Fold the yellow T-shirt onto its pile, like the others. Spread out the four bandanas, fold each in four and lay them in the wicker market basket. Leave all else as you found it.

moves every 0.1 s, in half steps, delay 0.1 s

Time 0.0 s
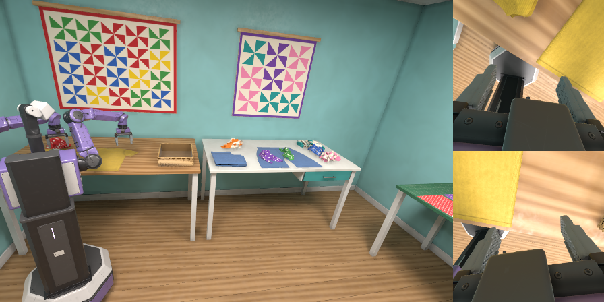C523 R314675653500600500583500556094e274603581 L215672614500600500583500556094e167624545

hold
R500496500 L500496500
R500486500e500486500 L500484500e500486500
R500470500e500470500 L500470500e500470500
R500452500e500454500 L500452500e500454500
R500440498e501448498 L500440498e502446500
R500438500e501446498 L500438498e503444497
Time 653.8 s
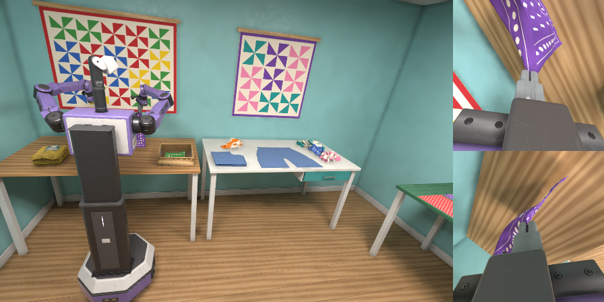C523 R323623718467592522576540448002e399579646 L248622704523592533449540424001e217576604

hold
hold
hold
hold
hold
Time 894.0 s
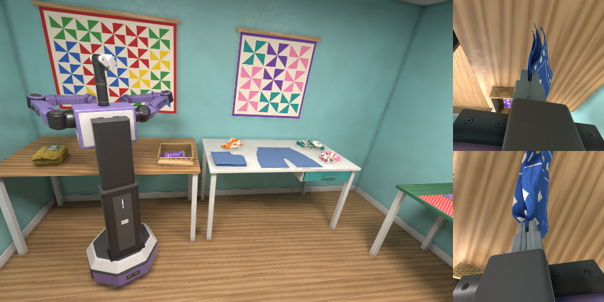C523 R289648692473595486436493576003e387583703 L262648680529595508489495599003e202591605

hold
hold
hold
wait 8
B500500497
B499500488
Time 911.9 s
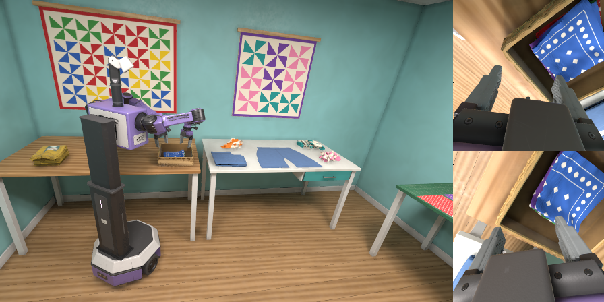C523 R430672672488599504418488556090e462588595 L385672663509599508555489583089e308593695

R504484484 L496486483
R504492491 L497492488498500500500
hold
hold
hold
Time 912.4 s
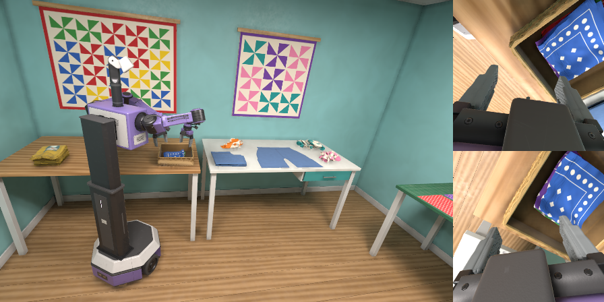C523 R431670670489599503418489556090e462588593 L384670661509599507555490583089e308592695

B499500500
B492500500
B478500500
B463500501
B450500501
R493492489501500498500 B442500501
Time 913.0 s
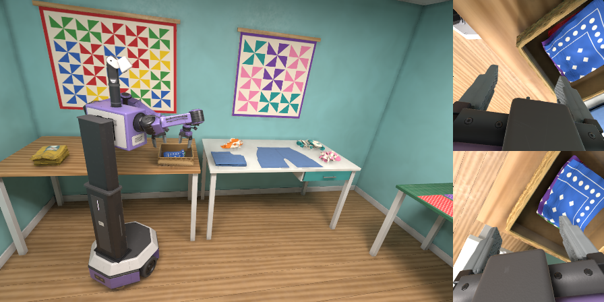C523 R429671664488599502418489556090e459588585 L382671655508599506555491583089e305593688

B439500501
B442500501
B450500501
B462500500
B477500500
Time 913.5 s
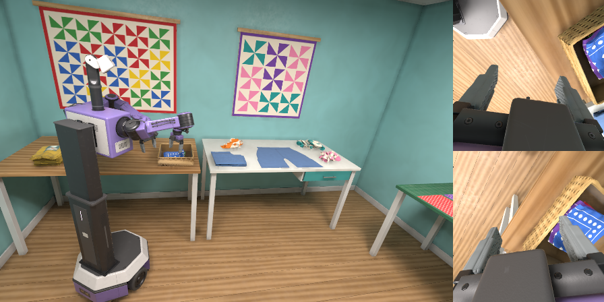C523 R416670633490599503418490556090e446588556 L369670624509599507555489583089e293593657

hold
hold
R504504507
hold
hold
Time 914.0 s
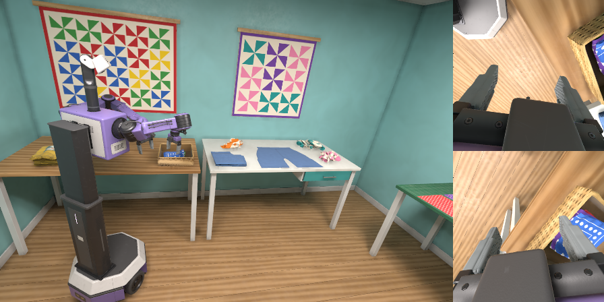C523 R415671631489599503418490556090e446588554 L368671622509599506555490583089e292593655

hold
hold
hold
hold
hold
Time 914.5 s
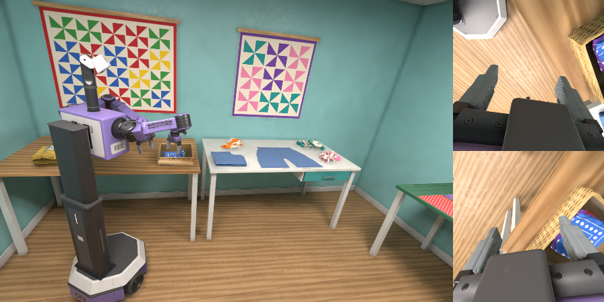C523 R415670630490599503418490556090e446588553 L368670621509599506555490583089e292593655

hold
hold
hold
hold
hold
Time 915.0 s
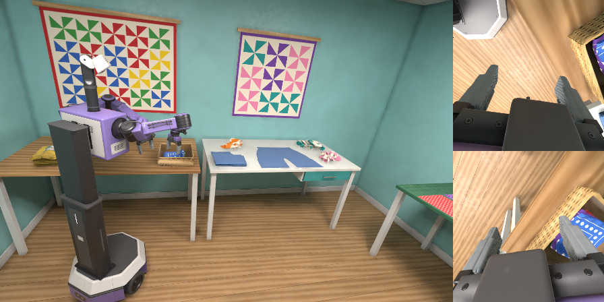C523 R415670630490599503418490556090e446588553 L368670621509599506555490583089e292593655

hold
hold
hold
hold
hold
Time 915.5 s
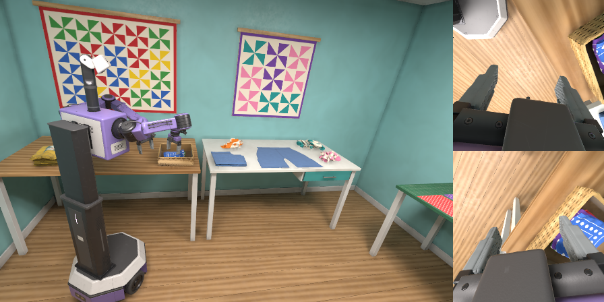C523 R415670630490599503418490556090e446588553 L368670621509599506555490583089e292593655

hold
hold
hold
hold
hold
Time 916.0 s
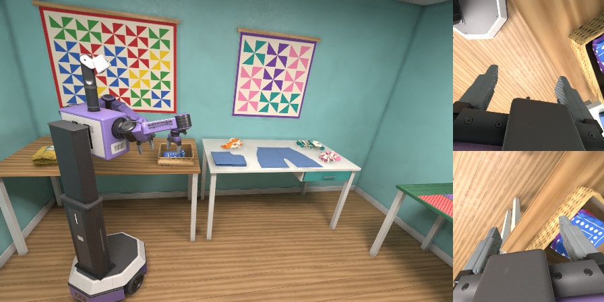C523 R415670630490599503418490556090e446588553 L368670621509599506555490583089e292593655

done
